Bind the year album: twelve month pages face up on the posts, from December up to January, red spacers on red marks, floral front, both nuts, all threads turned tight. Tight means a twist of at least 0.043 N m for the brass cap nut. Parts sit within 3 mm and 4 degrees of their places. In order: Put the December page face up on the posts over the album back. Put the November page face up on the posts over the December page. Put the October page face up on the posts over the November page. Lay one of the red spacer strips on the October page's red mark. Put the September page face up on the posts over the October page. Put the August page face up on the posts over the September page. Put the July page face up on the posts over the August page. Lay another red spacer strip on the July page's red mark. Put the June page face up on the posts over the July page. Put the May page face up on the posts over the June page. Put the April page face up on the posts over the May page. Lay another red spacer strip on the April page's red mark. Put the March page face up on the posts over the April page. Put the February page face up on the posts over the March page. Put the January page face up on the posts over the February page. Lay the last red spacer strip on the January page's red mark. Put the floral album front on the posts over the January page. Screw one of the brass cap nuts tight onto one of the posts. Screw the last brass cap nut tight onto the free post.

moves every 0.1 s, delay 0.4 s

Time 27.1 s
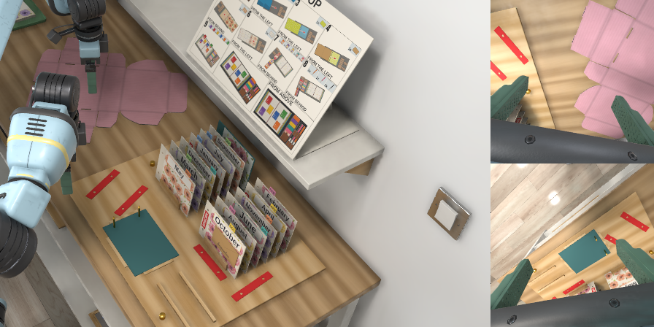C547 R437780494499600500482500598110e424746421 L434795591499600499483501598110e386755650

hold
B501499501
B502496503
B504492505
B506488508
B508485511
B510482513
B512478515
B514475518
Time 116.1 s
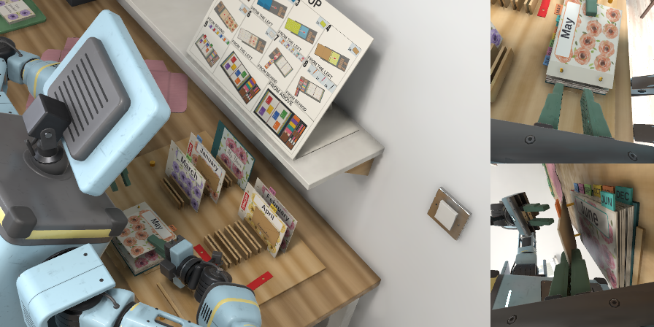C547 R480836495432521570512598482001e534790390 L460831530541568439417499444024e372797605

R519498479501500498500 L500500500
R524496480504499496484
R535493486509498490500
R546491492515497484500
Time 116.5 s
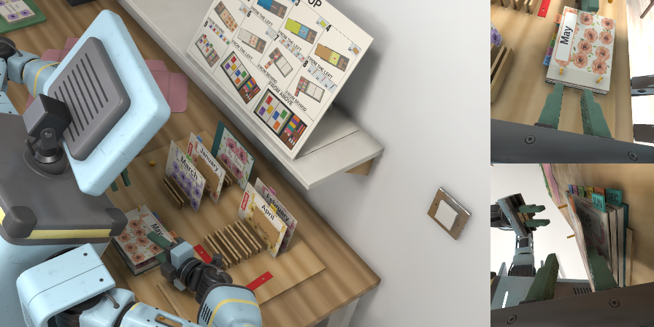C547 R482838492432522570512597481040e532789386 L460831530541568439417499444024e372797605

R552489495518497481500
R554489495519496480500
R555488496520496479500e500498500
R554490497520497479500e502499504
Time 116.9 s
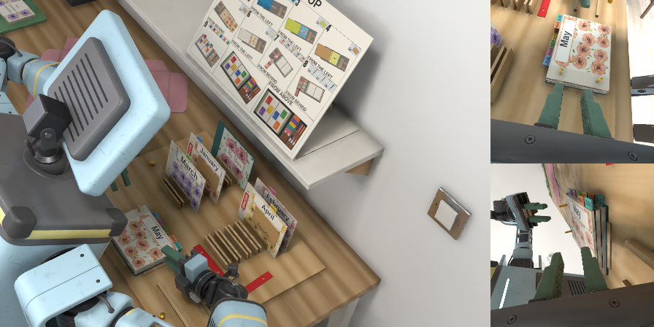C547 R495835484434523571523597491024e528787377 L460831530541568439417499444024e372797605

R554493501520497479500e506502511
R555498506521497479500e509507518
R554503512521497479500e513510528
R552508516520497479500
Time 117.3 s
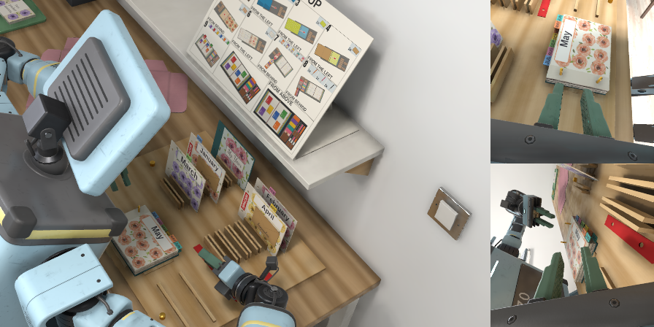C547 R518831482437523574552583519024e528787376 L460831530541568439417499444024e372796605

R550511519519497479500
R548512519519497480500
R539511516515498484500
R527508512511499488500
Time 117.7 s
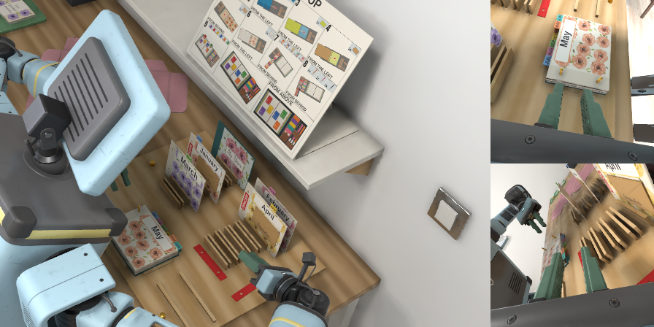C547 R542831484440520578573554543024e533791387 L460831530541568439417499444024e372797605

R514504507
R504502503502500498500
hold
hold
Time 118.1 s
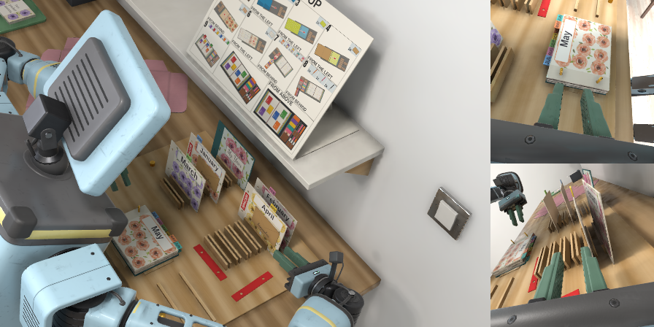C547 R559835490442517579581523554024e536797401 L460831530541568439417499444024e372797605

R496500506
R490500513500500500493
R485500519500500498500e501495502
R483500521501500497500
